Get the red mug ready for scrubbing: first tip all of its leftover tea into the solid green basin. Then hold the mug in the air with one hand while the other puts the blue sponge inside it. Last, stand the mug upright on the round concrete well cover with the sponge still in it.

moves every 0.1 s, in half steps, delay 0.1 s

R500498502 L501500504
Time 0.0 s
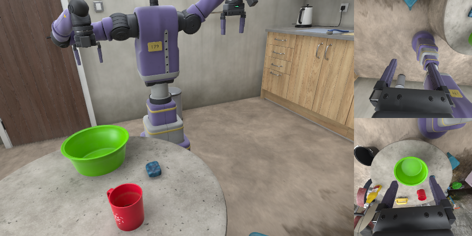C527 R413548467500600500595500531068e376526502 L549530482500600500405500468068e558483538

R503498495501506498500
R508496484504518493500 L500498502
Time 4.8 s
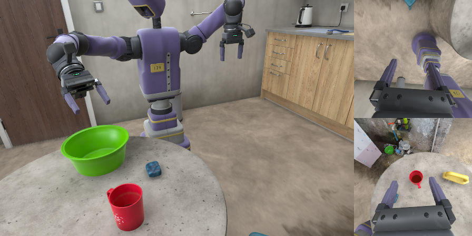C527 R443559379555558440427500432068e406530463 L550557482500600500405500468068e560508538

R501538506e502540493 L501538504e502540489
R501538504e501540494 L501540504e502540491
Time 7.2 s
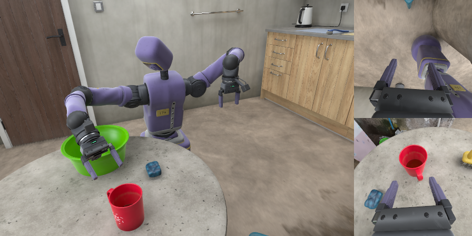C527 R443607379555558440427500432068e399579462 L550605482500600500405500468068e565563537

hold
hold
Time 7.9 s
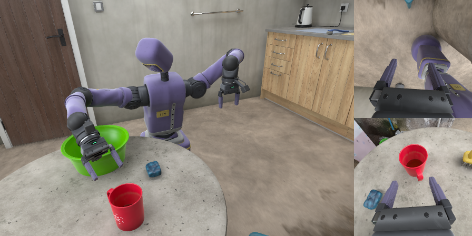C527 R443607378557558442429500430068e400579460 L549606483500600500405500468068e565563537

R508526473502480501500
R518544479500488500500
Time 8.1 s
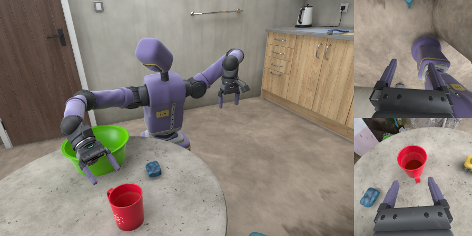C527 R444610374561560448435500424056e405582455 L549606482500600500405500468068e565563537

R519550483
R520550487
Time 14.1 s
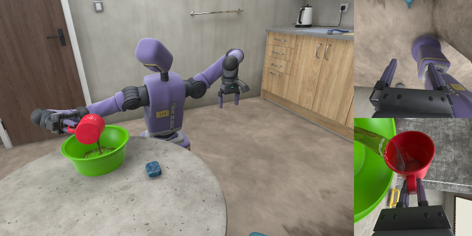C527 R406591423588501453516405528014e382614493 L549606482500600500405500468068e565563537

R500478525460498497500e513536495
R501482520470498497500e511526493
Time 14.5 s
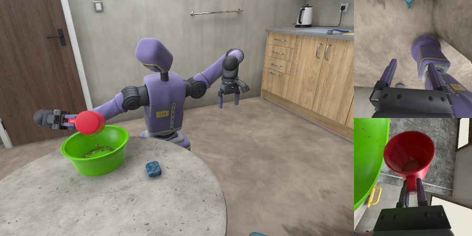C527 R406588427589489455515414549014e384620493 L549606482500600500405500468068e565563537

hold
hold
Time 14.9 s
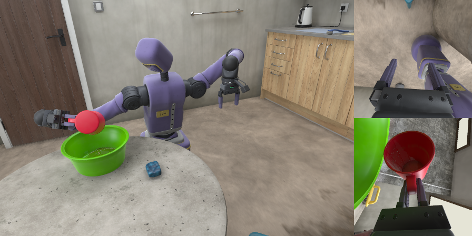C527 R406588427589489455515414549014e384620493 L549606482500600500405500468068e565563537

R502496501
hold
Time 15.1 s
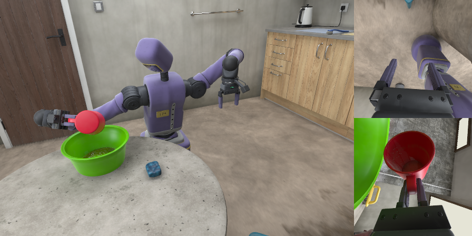C527 R406588426589490455515414549014e384620493 L549606482500600500405500468068e565563537

hold
hold
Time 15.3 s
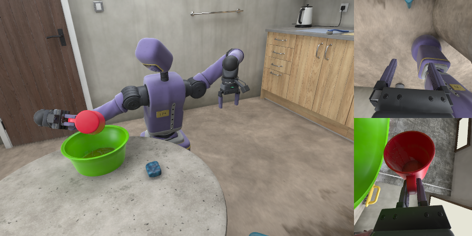C527 R406588426589490455515414549014e384620493 L549606482500600500405500468068e565563537

hold
L503498503
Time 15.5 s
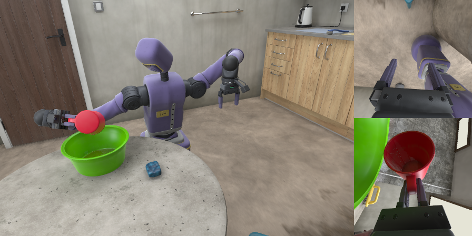C527 R406588426589490455515414549014e384620493 L549606482500600500405500468068e565563537

L507500502499502502500
L511500502495506503500e503508505
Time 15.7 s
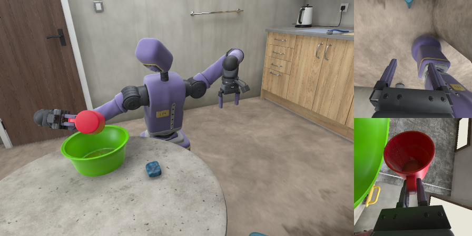C527 R406588426589490455515414549014e384620493 L550606482499600500405499469068e565564537

L515502503491512506500e505512513
L521504503488516509500e509520519
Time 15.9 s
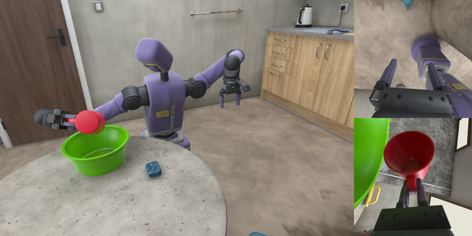C527 R406588426589490455515414549014e384620492 L551606482497600496404496473068e566565539

L525506502484522510500e513530521
L527510502482528511500e515540521
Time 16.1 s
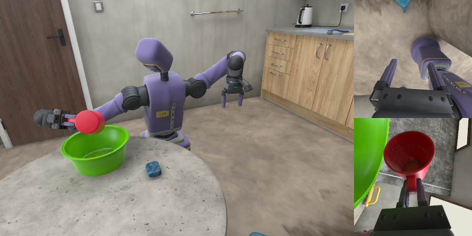C527 R406588426589490455515414549014e384620492 L554607482492599491402491482068e568569542

L529516499480532511500e517546519
L526524496476538512500e518554514
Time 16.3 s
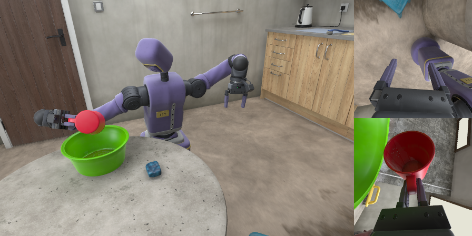C527 R406588426589490455515414549014e384620492 L557609482486598484401485495068e570575544

L518530489474546510500e519562510
L510534481471556509500e519568495
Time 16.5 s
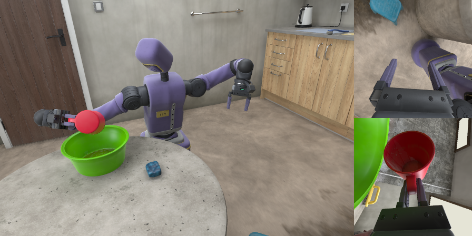C527 R406588427589490455515414549014e384620492 L559612480478595478403481514068e572582545

L499538471466564506500e520576481
L484540461464572503500
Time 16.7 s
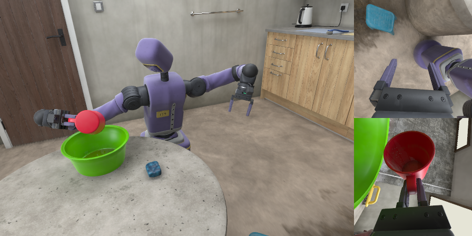C527 R406588426589490455515414549014e384620492 L560616477469591472410482540068e574590544

L467538448460582497500e516574445
L453534439459588491500e510566430
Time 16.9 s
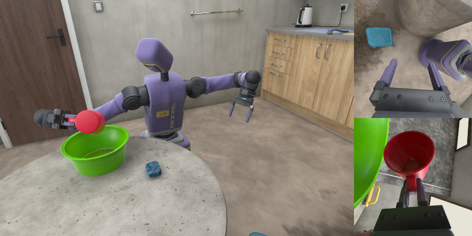C527 R406588426589490455515414549014e384620492 L556621471460587470427491568068e575598538

L436526431455596484500e503548411
L423518426453604476500e496530398
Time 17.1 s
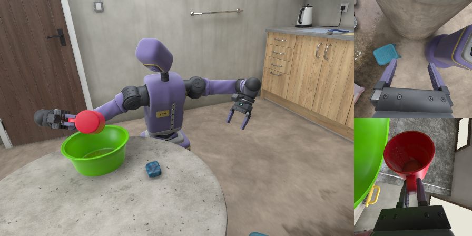C527 R406588426589490455515414549014e384620493 L549624463454584471457507590068e576603529

L413508428451610469500e488510390
L408502434451612460500e477490386
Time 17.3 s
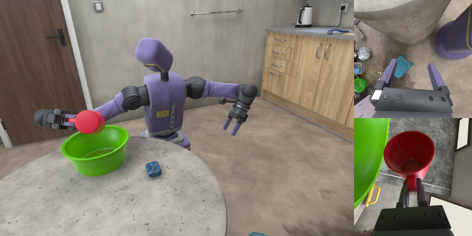C527 R406588426589490455515414549014e384620493 L540625454453585476500527596068e575605517

L406498436453612452500e467468389
L412496435461594448500e453456390
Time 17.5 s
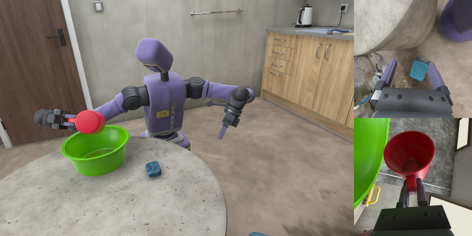C527 R406588426589490455515414549014e384620493 L529626447460589480545539580068e571601504

L418494431469562450500e440460397
L420490431473534455500
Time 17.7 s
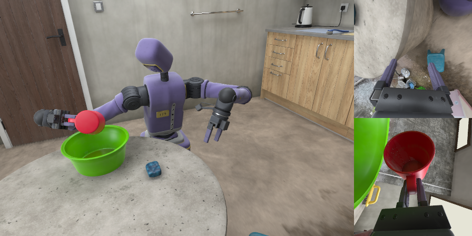C527 R406588426589490455515414549014e384620493 L520625439473594479572535561068e565596493

L419486435472520459500
L419482443470516462500
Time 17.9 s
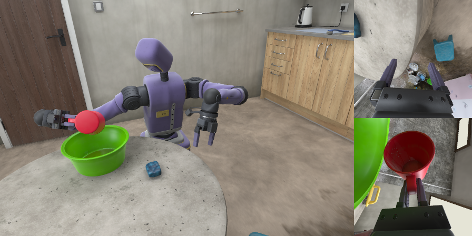C527 R406588426589490455515414549014e384620493 L511624431486595471582528551068e556593483

L419476454469514464500
L419474462467512467500
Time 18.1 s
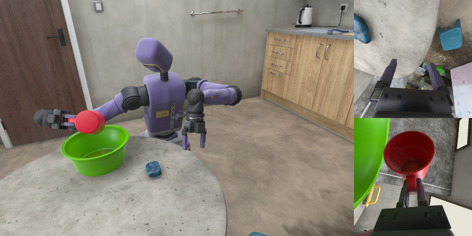C527 R406588426589490455515414549014e384620493 L502622425498592461588520543068e547590477

L421472470466512469500
L425472477467512473500
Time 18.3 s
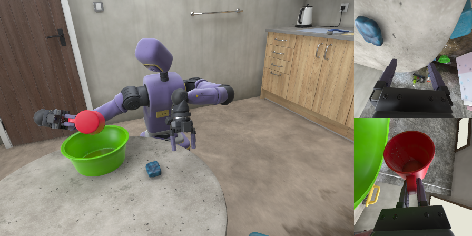C527 R406588426589490455515414549014e384620493 L493619421507586450592513536068e538586473

L430472484470512478500
L438474488473512482500
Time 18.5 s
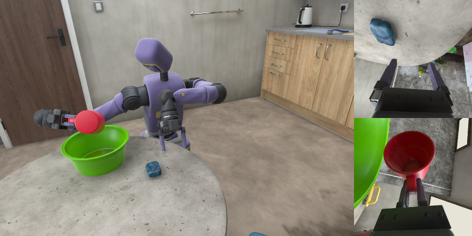C527 R406588426589490455515414549014e384620493 L485616419512579440595508530068e530584471

L445478495475510483500
L454480499479508489500
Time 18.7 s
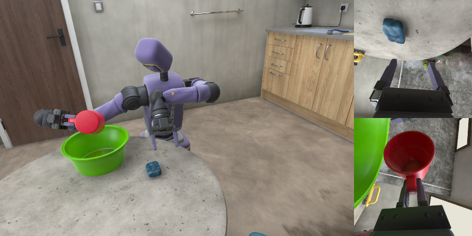C527 R406588426589490455515414549014e384620493 L479614418515572433597503526068e524582470

L465484500484506492500
L476490502488504495500
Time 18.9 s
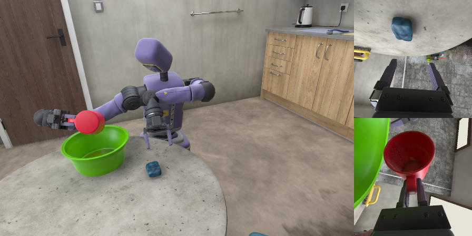C527 R406588426589490455515414549014e384620493 L475612418516567428597501523068e520581470

L486494503493502498500
hold
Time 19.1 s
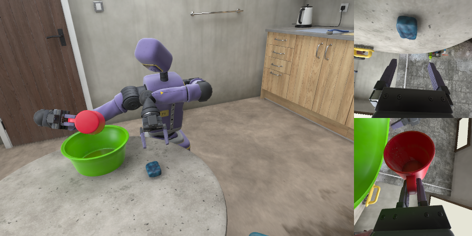C527 R406588426589490455515414549014e384620493 L473612418517565426597500522068e519581470

hold
hold
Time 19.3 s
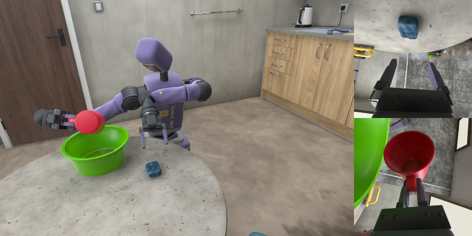C527 R406588426589490455515414549014e384620493 L473611418517565426598501522068e518581470

hold
hold
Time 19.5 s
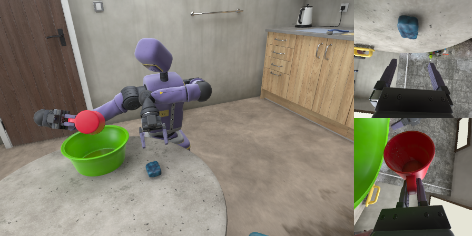C527 R406588426589490455515414549014e384620493 L473612418516565426598501522068e519581470

L503498505
hold
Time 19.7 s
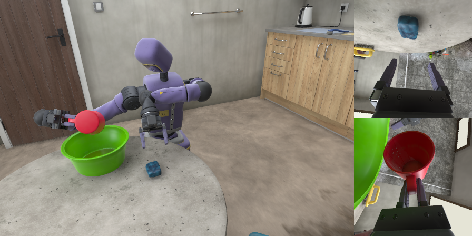C527 R406588426589490455515414549014e384620493 L473612418516565426598501522068e519581470

hold
L501498504
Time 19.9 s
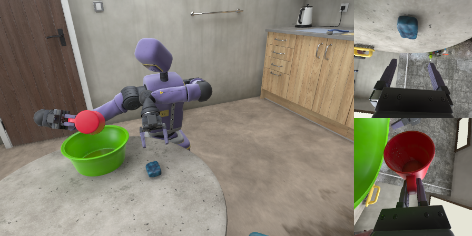C527 R406588426589490455515414549014e384620493 L473611418516565426598501522068e519581470

hold
R502500501
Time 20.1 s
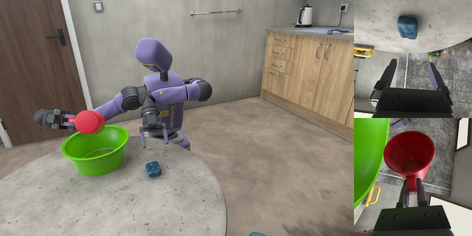C527 R406588426589490455515414549014e384620493 L473611418516565426598501522068e519581470

R503504495510498500500
R503510489525500500500 L500500502
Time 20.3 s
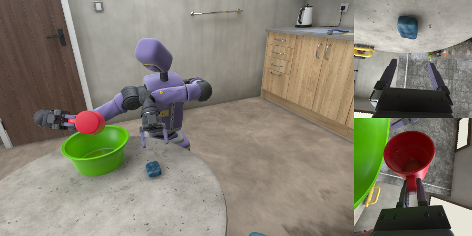C527 R406589426589491455514412546014e384619492 L473611418516565426598501522068e519581470

R504520481540500503500 L496512499
R504524474552500502500 L489528497500498500500
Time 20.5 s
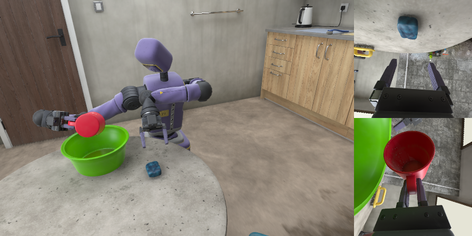C527 R406591423589499454515407533014e383617492 L472613418516565426598501522068e518582470

R504524472560504500500 L484544494500496500500
R506516472562506500500 L482552492498496500500
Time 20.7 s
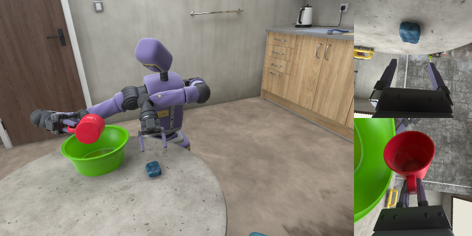C527 R407594420589509454516402510014e382612490 L470618417518565426597500524068e516584469

R516490463557510499500 L487550491498498500500
R528464452553514498500 L496544491
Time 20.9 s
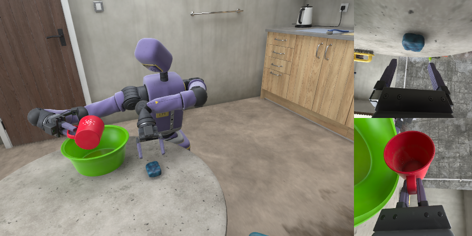C527 R408594415587519455515402487014e382606487 L469624415519564426597501525068e513588469

R534450445551518498500 L500536492500500500500
R535446442549520497500 L504530493
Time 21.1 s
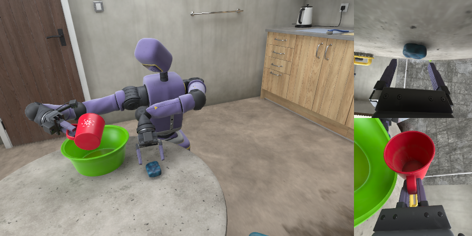C527 R411589409584529454513407466014e383598481 L469628414519564426597500525068e512590468

R534448446540518496500 L502528493
R529454456534516498500 L502522493500500500460
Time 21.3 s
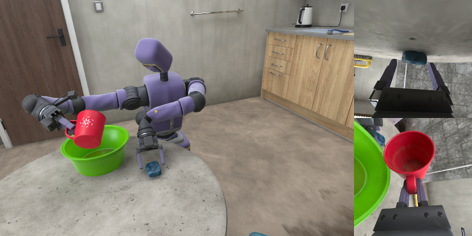C527 R415583402582535454509414450014e386589475 L469632412519564426597500525068e512592468

R521464468526512498500 L502512500500500500460
R516474482516508498500 L503502503500500500460
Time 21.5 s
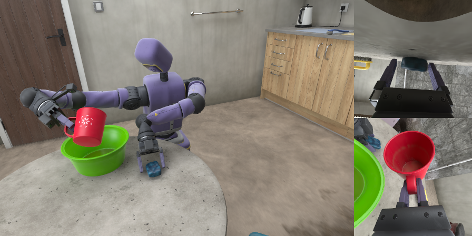C527 R417580398580540455506420440014e390582471 L469633412519565426597500525057e511593468

R509486494 L503498503500500500470
R504494501
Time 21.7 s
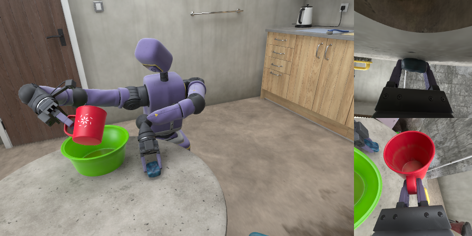C527 R418578396579541455505422437014e392580469 L469633412519565426597500525030e512593468

R503498503500500500500 L500498502500500500494
R503498505
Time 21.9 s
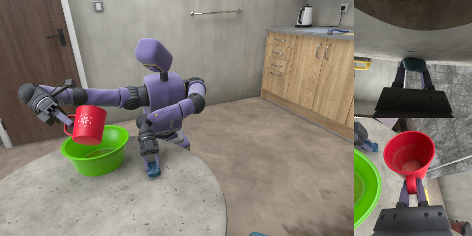C527 R418578396579541455505422437014e392580469 L469633412519565426597500525026e512593468

hold
hold
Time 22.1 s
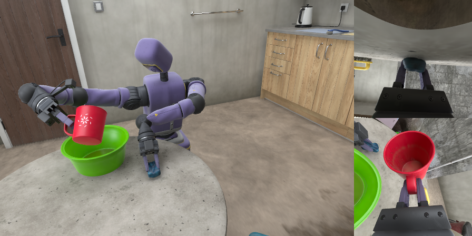C527 R418578396579542455505422437014e392580469 L469633412519565426597500525026e511593468

hold
hold
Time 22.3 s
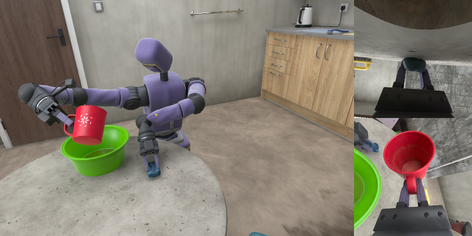C527 R418578396579542455505422437014e392580469 L469633412519565426597500525026e511593468

R514504509502502500500 L503478503
R528508514506502501500 L503456503500498502500
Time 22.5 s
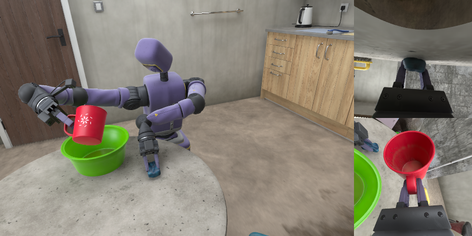C527 R420579396579542455505423437014e391580470 L469632412519565426597500525026e512593468

R540514519512504499500 L512436507501494506500
R551520523516506498500 L524422513505488511500
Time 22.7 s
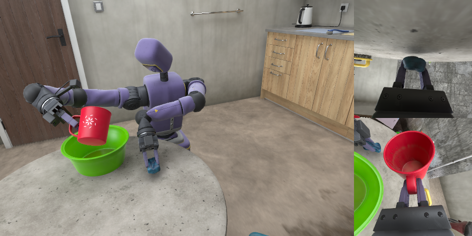C527 R424580398578544455504426433014e390582471 L470625412519566427596502527026e513589469

R562524526518506500500 L538412520509482519500
R568528527522506499500 L549410525510476524500
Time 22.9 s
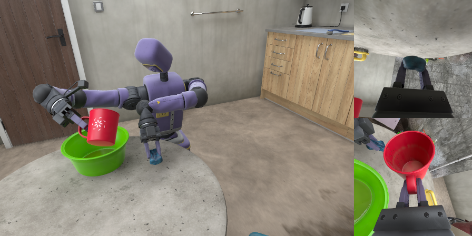C527 R430583400577547456502430428014e389583473 L474615414519569431594507533026e517584469

R571530528522508499500 L554410526513472528500
R571530528522508499500 L554410526513472528500
